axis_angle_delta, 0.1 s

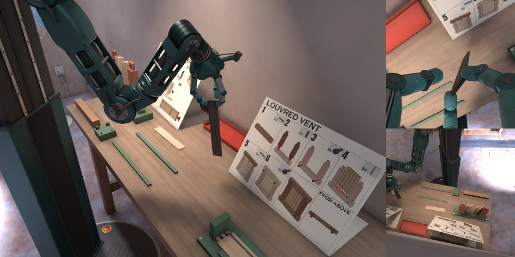R 451 152 310, 19 14 -97, -20 -96 -17, 31, tips 0 -21 151, 22 13 152, -22 13 152. Base. Camera 601 -656 737, -22 81 -55, 97 25 -1

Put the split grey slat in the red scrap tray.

position: -1.2 2.7 -1.1; rotation: -0.14 -0.09 0.99 9.6; gripper: 1.7; thumb: 0.0 0.0 0.0; index: -0.6 -0.4 -0.3; middle: 0.6 -0.3 -0.2
